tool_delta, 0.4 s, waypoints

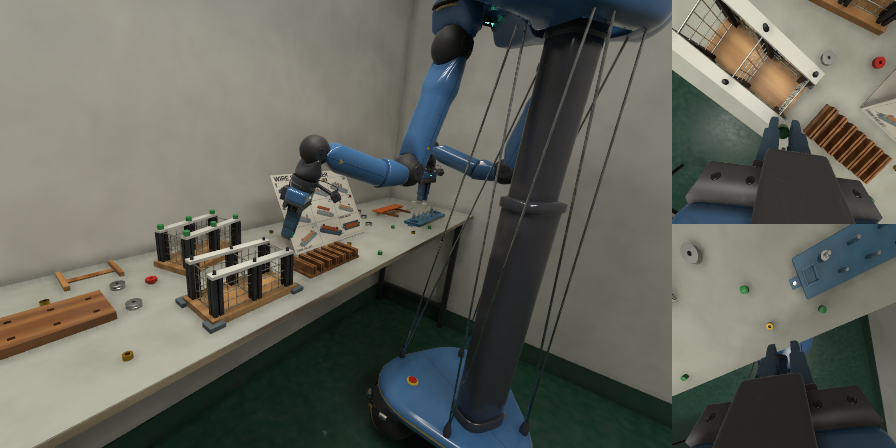R 417 274 1375, 0 100 1, 83 0 56, 19. L -109 267 774, -27 96 5, 19 0 98, 17. Base. Camera 439, 2 30 95, 100 -7 0

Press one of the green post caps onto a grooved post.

R500500500499499500500 L498492512500500500483 B499500501
